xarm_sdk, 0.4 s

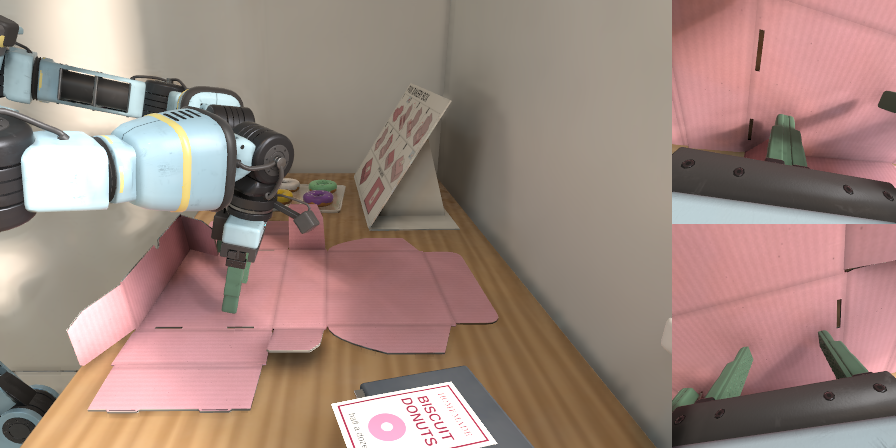R 581 -83 26, -21 0 -98, -1 -100 0, 81. L 532 76 29, -10 -12 -99, -1 -99 12, 0. Base. Camera 714 -727 368, 2 94 -35, 100 -2 0
right.set_servo_cartesian([581.2, -82.7, 26.1, 179.8, 12.3, -0.6])
right.set_gripper_position(628)
left.set_servo_cartesian([531.9, 75.5, 28.5, 173.2, 5.6, -1.4])
left.set_gripper_position(0)
base.move(0.0, 0.0, 0.0)

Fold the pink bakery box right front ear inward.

right.set_servo_cartesian([556.7, -117.1, 76.3, 180.1, 5.6, -0.6])
right.set_gripper_position(318)
left.set_servo_cartesian([566.2, 64.9, 31.0, 177.1, 1.5, -0.8])
left.set_gripper_position(227)
base.move(0.1, -0.1, 0.0)
